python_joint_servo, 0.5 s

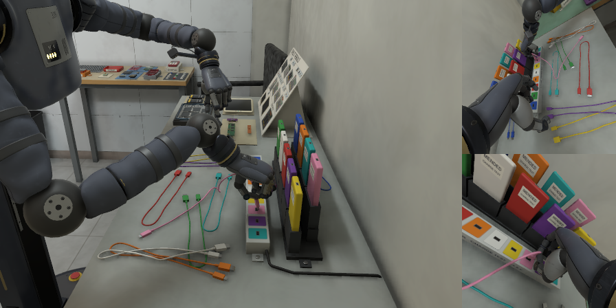R joints 28 17 -45 96 1 -72 45, 579 -80 804, 11 -1 -99, 99 3 11, 0, tips 17 40 106, 20 49 107, 7 45 63, -10 43 55, -22 42 51. L joints 51 68 -62 117 87 -54 -23, 446 213 912, 0 0 -100, -43 90 0, 44, tips 15 -7 120, 15 -88 121, 6 -44 74, -10 -40 66, -22 -39 60. Torso joints 705. Base. Camera 536 -781 1265, -3 90 -44, 100 4 1
right.servo_j([0.489, 0.296, -0.778, 1.669, 0.020, -1.264, 0.786])
right.gripper.move(0.000)
right.move_thumb(0.017, 0.040, 0.106)
right.move_index(0.020, 0.049, 0.107)
right.move_middle(0.007, 0.045, 0.063)
right.move_ring(-0.010, 0.043, 0.055)
right.move_little(-0.022, 0.042, 0.051)
left.servo_j([0.884, 1.180, -1.082, 2.042, 1.521, -0.940, -0.409])
left.gripper.move(0.044)
left.move_thumb(0.015, -0.007, 0.120)
left.move_index(0.015, -0.088, 0.121)
left.move_middle(0.006, -0.044, 0.074)
left.move_ring(-0.010, -0.040, 0.066)
left.move_little(-0.022, -0.039, 0.060)
torso.move(0.705)
base.move(0.000, 0.000, 0.000)

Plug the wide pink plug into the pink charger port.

right.servo_j([0.482, 0.327, -0.685, 1.665, 0.234, -1.203, 0.747])
right.move_thumb(0.021, 0.063, 0.089)
right.move_index(0.025, 0.028, 0.088)
right.move_ring(-0.010, 0.043, 0.056)
right.move_little(-0.021, 0.041, 0.052)
left.move_index(0.015, -0.087, 0.120)
left.move_little(-0.021, -0.039, 0.060)
